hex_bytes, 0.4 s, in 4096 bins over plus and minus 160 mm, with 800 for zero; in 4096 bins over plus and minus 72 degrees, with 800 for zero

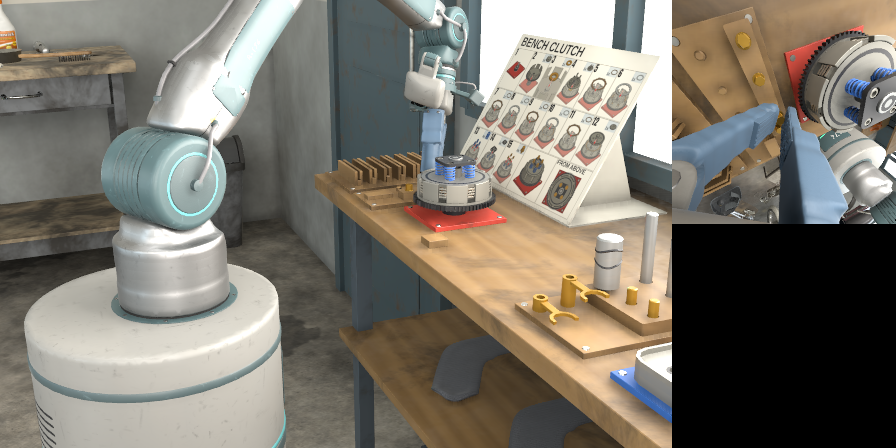R 159 382 1473, -11 94 -33, -24 -34 -91, 9. Base. Camera 437, -1 31 95, 100 3 0

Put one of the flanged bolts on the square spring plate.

8D39B86547F97AF8E2FED800800800
